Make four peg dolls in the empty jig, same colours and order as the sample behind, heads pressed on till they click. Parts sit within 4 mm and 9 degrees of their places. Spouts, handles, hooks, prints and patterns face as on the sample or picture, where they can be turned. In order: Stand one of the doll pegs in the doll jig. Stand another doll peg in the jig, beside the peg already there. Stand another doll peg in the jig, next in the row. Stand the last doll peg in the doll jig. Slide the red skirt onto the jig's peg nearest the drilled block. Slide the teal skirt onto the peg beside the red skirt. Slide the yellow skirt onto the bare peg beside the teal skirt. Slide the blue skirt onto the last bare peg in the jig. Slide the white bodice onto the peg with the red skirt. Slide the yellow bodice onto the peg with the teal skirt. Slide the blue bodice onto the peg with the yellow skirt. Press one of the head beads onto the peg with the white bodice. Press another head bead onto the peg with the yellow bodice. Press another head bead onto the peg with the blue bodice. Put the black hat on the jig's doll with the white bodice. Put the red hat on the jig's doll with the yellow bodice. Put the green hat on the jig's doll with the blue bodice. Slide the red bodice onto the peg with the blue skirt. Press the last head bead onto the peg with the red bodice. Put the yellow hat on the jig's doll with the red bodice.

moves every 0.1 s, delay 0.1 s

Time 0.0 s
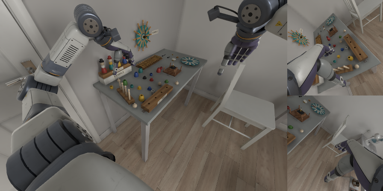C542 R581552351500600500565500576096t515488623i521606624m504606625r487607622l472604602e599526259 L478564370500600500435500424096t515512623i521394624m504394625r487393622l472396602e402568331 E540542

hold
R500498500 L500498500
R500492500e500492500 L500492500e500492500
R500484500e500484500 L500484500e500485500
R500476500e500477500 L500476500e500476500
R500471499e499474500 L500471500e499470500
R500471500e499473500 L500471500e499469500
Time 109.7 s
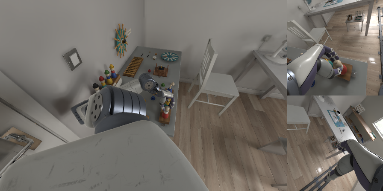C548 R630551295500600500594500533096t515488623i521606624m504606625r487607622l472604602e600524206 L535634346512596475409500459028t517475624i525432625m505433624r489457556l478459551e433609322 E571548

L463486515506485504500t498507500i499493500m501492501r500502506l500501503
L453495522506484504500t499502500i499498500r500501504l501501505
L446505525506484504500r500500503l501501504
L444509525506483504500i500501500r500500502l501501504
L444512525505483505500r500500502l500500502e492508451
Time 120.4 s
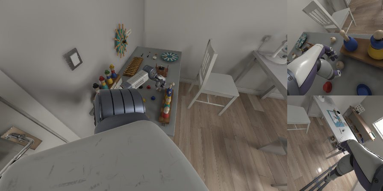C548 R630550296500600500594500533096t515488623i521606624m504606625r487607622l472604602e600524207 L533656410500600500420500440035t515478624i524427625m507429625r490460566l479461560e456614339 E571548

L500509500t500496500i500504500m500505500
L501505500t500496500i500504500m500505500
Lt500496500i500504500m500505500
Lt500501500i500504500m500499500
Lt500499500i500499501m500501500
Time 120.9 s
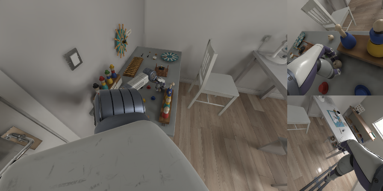C548 R630550296500600500594500533096t515488623i521606624m504606625r487607622l472604602e600524207 L534660410500600500420500440025t515475625i524433625m507435626r490460566l479461560e457615338 E571548

Lt501490497i499502499m500505498r500500499l500500499
L499500500t501483495i499505498m499508497r500500497l500500497
L500497500500501500500t501487497m499506498l501500497
L500492500500503500500t500487497i499507498m500507497r500500497
L501484500500506500500t500486497m500508497r500500497l501499498
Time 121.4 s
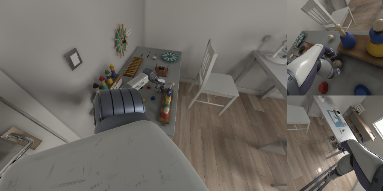C548 R630550296500600500594500533096t515488623i521606624m504606625r487607622l472604602e600524207 L533660410500600500420500440023t516472624i524433625m506435625r490460564l479461557e456615338 E571548

L500477499500507500500l500500498
L501468498500508500500r500500497l500500498
L502462495500509500500t501486496r500500497l500500498
L505455490500509500500
L508452482499509500500r500499497l500499498
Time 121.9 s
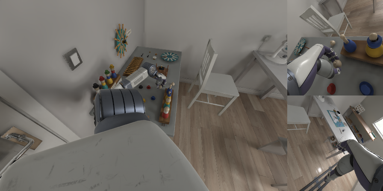C548 R630550296500600500594500533096t515488623i521606624m504606625r487607622l472604602e600524206 L534648409500600500414500450023t515472624i523434625m506436625r490460560l479460554e454610342 E571548

L512456472499509500500
L516464463500509500500t501485496i499507498l500499498
L519476457500509500500t501483495i499508498m500509496r500499499
L520484455500509500500t501481494i499509498m500510496l500499499
L518493459499509500500t501480494i499510498m500511496r499498499
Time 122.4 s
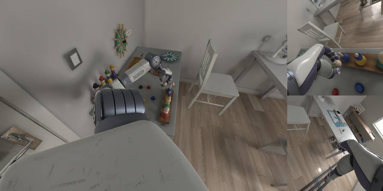C548 R630550296500600500594500533096t515488623i521606624m504606625r487607622l472604602e600524207 L540630396500600501407501463023t515472624i523434625m506436625r490459557l478459551e452606345 E571548

L514497467499508500500t501483495i499508498m500509497
L510502478499507500500t500485496i499507498m500508497
L506504487499505500500t500486496i499506498
L503504494
L501502498
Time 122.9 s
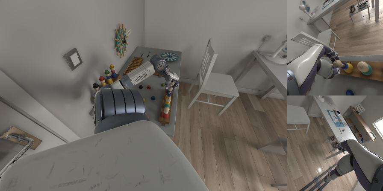C548 R630550296500600500594500533096t515488623i521606624m504606625r487607622l472604602e600524207 L546629382500600500403500474023t515472624i524434625m507435625r490457556l478458551e452606344 E571548

hold
hold
hold
L499504501t502478493i498510497m499512495
L499508501t503471489i498514496m499515493
L499512501t503470489m499516493
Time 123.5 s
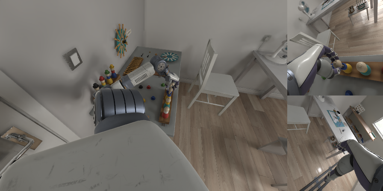C548 R630550296500600500594500533096t515488623i521606624m504606625r487607622l472604602e600524207 L546630381500600499403500475022t515472624i524434625m506436625r490457556l478458551e452607344 E571548

L500512500t503470488i498515495m499516493
L500512500
L500512500
L500513500501500500500
L500513500
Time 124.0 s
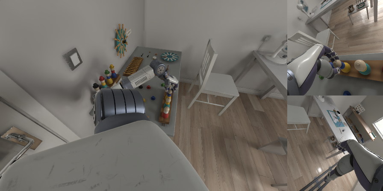C548 R630550296500600500594500533096t515488623i521606624m504606625r487607622l472604602e600524207 L546636382500600500403500475021t515471624i524434625m505436625r490457556l478458551e452609342 E571548

L499514499t503469487i498516494m500517492
L499516500t504465485i497518494m500519491
L499516500t504461482i497520493m500521490
L499515501t505458480
hold
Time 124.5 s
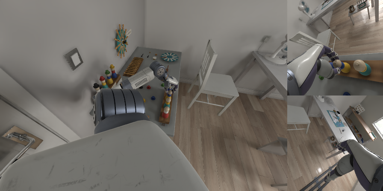C547 R630550296500600500594500533096t515488623i521606624m504606625r487607622l472604602e600524207 L547637382501600501403502475021t515472624i525435625m510436624r490457556l478458551e452609342 E571548

Lt505458479
hold
L499511500t503477492i497510497m496511496
L499502500t501500500i500500501m500501500
L499495501t501502500i500498500m501498500
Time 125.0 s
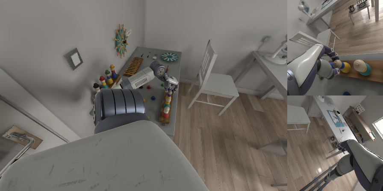C548 R630550296500600500594500533096t515488623i521606624m504606625r487607622l472604602e600524207 L547636382501600501403501475023t513473624i525435625m510436624r490457556l478458551e452609342 E571548

L499490501t501504500i501496500m502496500
L496483503t500507500i500491500m500491500r500501502l500501501
L490477506t501507500i499491500m498491500r501503503l500500503
L479480516t501504500i499496500m497495500r500502506l500501503
L467493526t501500500i499500500m496499500r500501504l501502506
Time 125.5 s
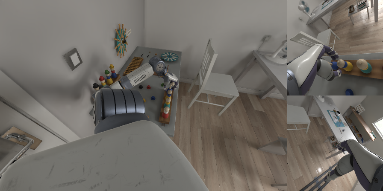C548 R630550296500600500594500533096t515488623i521606624m504606625r487607622l472604602e600524207 L544630383500600500403500475040t515481624i525426625m510426625r490459558l478459553e451607343 E571548

L457508534i499501500r500500503
L453518536r500500502l500500503
L453522536r500500502l500500502
L455523535r500500502
L456523535r500500502
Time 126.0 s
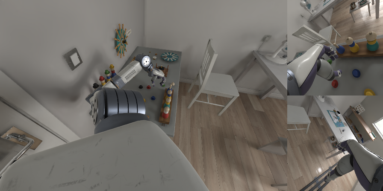C548 R630550296500600500594500533096t515488623i521606624m504606625r487607622l472604602e600524207 L524635399500600500403500475039t515480624i524427625m507426625r490460563l478460558e445606339 E571548

L456523535r500500502
L456524535l501500501
L457523534r500500501
L460522530
L468520525
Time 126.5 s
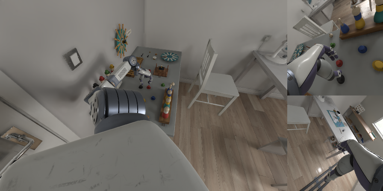C548 R630550296500600500594500533096t515488623i521606624m504606625r487607622l472604602e600524206 L503646415501600500403500475039t515480624i524427625m507426625r490460566l479461560e444605339 E571548

L477518518
L486515512
L493510505
hold
hold
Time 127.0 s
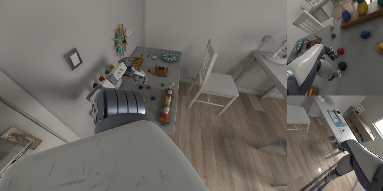C548 R630550296500600500594500533096t515488623i521606624m504606625r487607622l472604602e600524206 L495653421500600500403500475039t515480624i524427625m507426625r490460566l479461560e446604341 E571548

L500500500
hold
L500502500t500496500i500504500m499504500
L500508500
L500515500i500504500
L500519500t500497500i500504500m500504500
L500517500t500497500i500504500
